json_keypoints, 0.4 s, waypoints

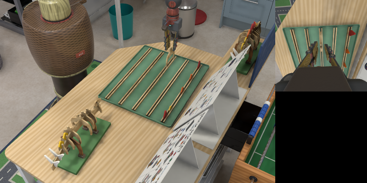R 569 352 128, -1 0 -100, 96 28 -1, 26. Base. Camera 1472 -710 1171, -53 47 -71, 69 72 -3
{"arm": {"points": [569.2, 352.3, 247.6, 546.5, 346.1, 127.7, 590.6, 358.9, 127.4]}, "base": [0.0, 0.0, 0.000]}

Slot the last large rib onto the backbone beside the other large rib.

{"arm": {"points": [569.7, 353.3, 237.3, 546.9, 346.6, 117.5, 591.1, 359.4, 117.2]}, "base": [-0.3, -0.5, 0.000]}
